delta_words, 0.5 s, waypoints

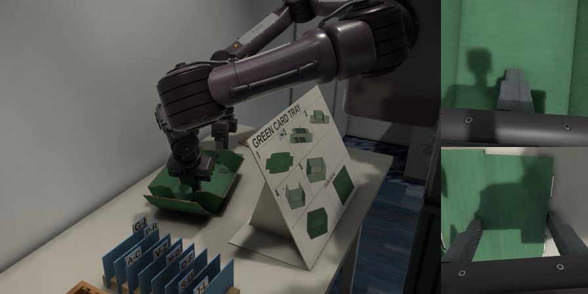R 0 599 1235, -1 100 -6, 19 7 98, 80. L -69 596 1015, 11 90 41, 96 0 -27, 0. Base. Camera 614, 0 42 91, 100 1 0

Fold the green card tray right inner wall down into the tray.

R left 2 near 7 tipaway 1 tipleft 9 close 1 L right 1 down 8 tipaway 0 open 1 B500500500
